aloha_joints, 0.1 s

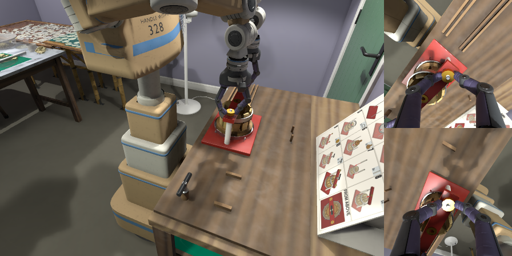R joints 108 14 -113 91 -71 16 -38, 414 -161 987, -1 1 -100, -91 -41 0, 20, tips 0 -18 145, 0 19 146. L joints 113 -10 -125 77 -56 30 43, 413 40 987, 0 0 -100, 73 69 0, 20, tips 0 19 145, 0 -18 146. Torso joints 560. Base. Camera 537 -786 1394, -31 73 -61, 92 38 0
[1.978, -0.181, -2.182, 1.341, -0.972, 0.522, 0.751, 0.16, 0.000, 0.019, 0.145, 0.000, -0.018, 0.146, 1.880, 0.249, -1.977, 1.593, -1.231, 0.284, -0.659, 0.16, 0.000, -0.018, 0.145, 0.000, 0.019, 0.146, 0.560, 0.000, 0.000, 0.000]

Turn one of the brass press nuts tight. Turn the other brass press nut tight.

[1.979, -0.180, -2.182, 1.343, -0.973, 0.524, 0.263, 0.04, 0.000, 0.003, 0.139, 0.000, 0.004, 0.136, 1.870, 0.250, -1.958, 1.589, -1.248, 0.276, -0.170, 0.05, 0.000, -0.001, 0.138, 0.000, -0.006, 0.135, 0.560, 0.000, 0.000, 0.000]
